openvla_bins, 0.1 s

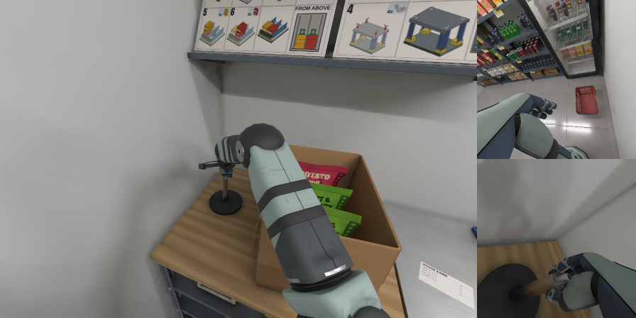R -54 78 835, 1 85 52, -3 -52 85, 14, tips 8 34 103, 21 62 105, 3 59 104, -11 56 103. L -432 279 -220, -30 67 68, -29 -74 60, 81, tips 13 10 103, 18 -89 104, 3 -89 105, -11 -90 102. Base. Head -47 33. Camera 1575, 0 -84 -54

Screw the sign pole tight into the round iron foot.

128 128 128 129 133 131 1 129 128 127 128 128 128 128 128 128 128 128 128 128 128 128 128 128 128 255 128 128 128 128 128 128 128 128 128 128 128 128 128 128 128 128 128
